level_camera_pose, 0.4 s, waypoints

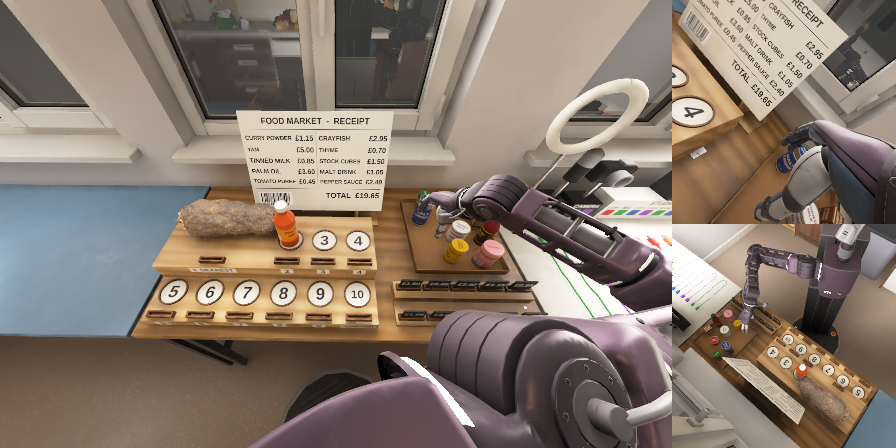R 240 438 370, -2 100 3, -20 -3 98, 72, tips 13 -3 104, 20 82 105, 6 82 105, -8 34 55, -18 33 50. Base. Head -28 51. Camera 638, 0 77 64, 100 0 0
R560610343498600503480497598072t500500500i500500500m500500500r500500500l500500500 B500500500 E500500

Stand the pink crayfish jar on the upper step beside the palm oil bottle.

R597620341499600500506500600072l500500499
